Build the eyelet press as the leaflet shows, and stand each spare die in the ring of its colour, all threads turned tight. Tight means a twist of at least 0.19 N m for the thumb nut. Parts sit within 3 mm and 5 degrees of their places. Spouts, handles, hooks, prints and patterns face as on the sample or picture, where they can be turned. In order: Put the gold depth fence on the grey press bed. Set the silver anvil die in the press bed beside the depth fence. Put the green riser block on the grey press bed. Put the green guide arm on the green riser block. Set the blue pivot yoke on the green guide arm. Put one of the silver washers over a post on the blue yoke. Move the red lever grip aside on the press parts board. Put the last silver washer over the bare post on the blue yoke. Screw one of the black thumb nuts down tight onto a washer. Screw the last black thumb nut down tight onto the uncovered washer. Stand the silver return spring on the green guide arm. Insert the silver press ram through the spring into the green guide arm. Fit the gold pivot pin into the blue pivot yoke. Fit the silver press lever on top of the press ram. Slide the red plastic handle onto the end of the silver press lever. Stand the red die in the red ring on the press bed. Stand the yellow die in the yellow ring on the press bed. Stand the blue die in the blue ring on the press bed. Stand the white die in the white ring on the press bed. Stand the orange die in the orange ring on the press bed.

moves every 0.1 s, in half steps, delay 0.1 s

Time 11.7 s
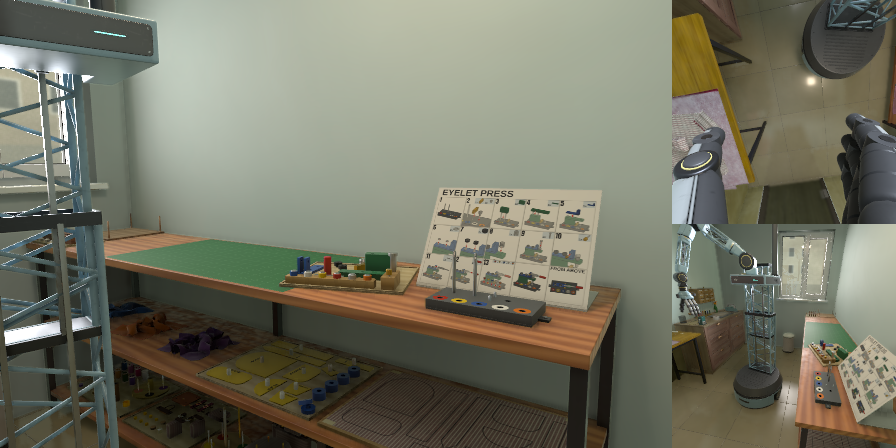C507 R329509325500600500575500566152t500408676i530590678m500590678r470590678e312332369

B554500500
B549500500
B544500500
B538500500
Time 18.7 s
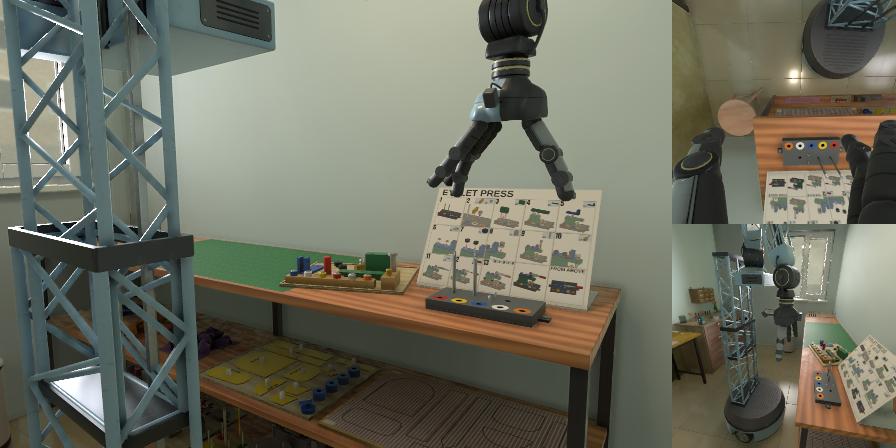C507 R571508449500600500424500565152t500407676i530623659m500590678r470623659e533331428

R481504558497516506500t500507500m500493500
R472516587495524509500t500510500m500490500
R465528609495532511500t500510499m500490499
R462536620495534511500t500510499m500490499
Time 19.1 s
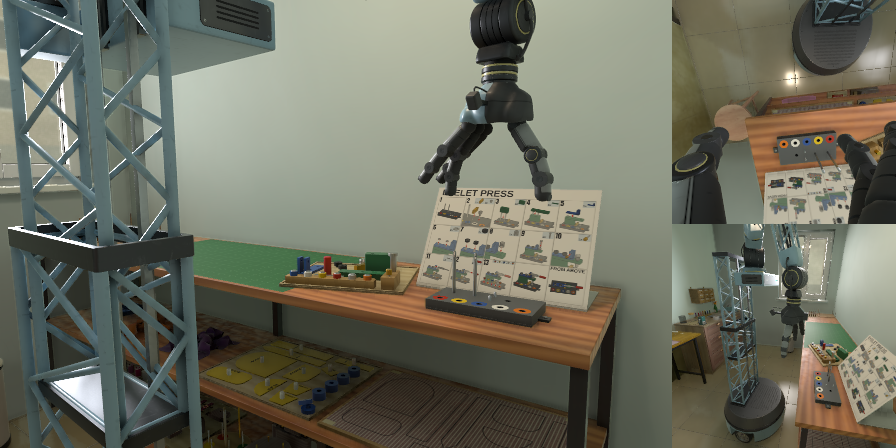C507 R567509460495600499431498573145t500414676i530625657m500583679r470625657e536332438

R459538624495534511500t500508500m500490500
R460536620493534509500t500507500m500490500
R460536616491534507500t500506500m500489500
R460536616492532503500t500507500m500488500
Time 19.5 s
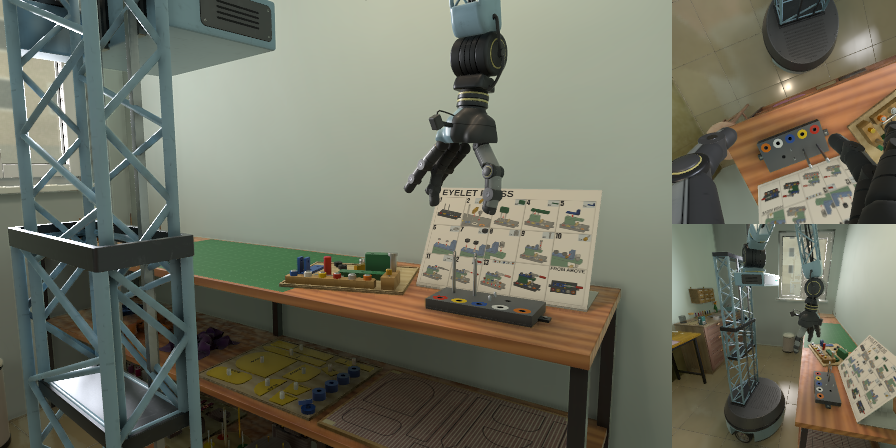C507 R558518488486599496455498589119t500426676i530625657m500569678r470625657e541340468

R460538618490532503500t500507500m500488500
R459536622490534501500t500508499m500489500
R457538624490534499500t500508500m500489500
R457536622493534495500t500509500m500495500
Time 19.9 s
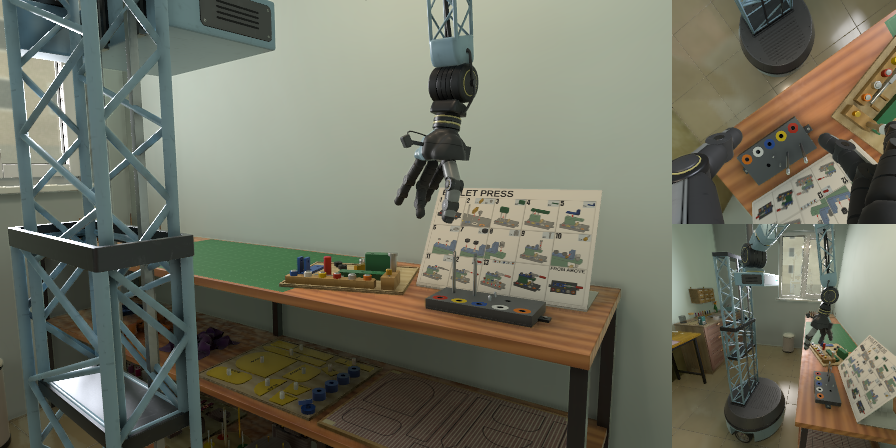C507 R550526513483598492479504598097t500434676i530625657m500555678r470625657e539348495

R458536620493534495500t500509500m500495500
R458536618493534493500t500510500m500496500
R458538620493532491500t500509500
R457536622495532489500t500503500m500499500
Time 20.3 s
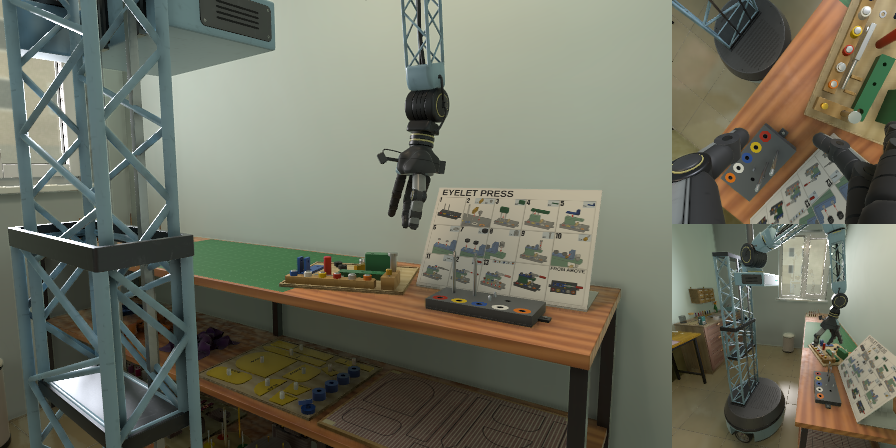C507 R541534538484598490504511599081t500443676i530625657m500548678r470625657e529356521

R455536624499534490500t500504500i500498502m500489499r500498502
R455536622499534488500t500500499i500500501m500499500r500500501
R457538622501534488500t500503500m500501500
R455538622503534488500t500504500
